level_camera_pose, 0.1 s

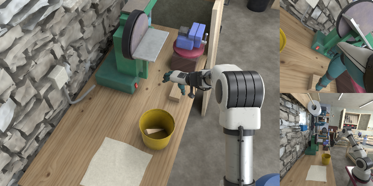R 150 930 755, -6 97 25, -79 -20 58, 96, tips 15 -12 123, 21 106 124, 4 106 125, -13 107 122. Camera 1111, -2 79 61, 100 2 0
R538733439494597525421480558096t500500500i500500500m500500500r500500500

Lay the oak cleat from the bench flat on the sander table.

R541741447502595532414485549096i500499500
